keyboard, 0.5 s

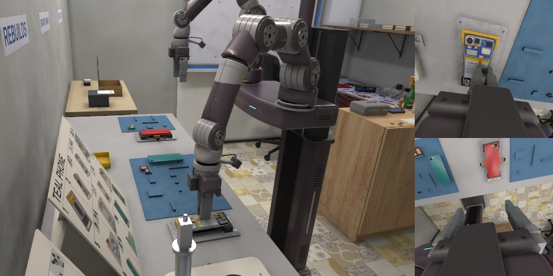R -99 250 1361, 0 100 0, -32 0 95, 94. L 21 496 750, 0 100 -1, -32 0 95, 12. Base. Camera 534, 2 35 94, 100 -6 0

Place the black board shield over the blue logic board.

L> a17 r14 w23 q1 z40
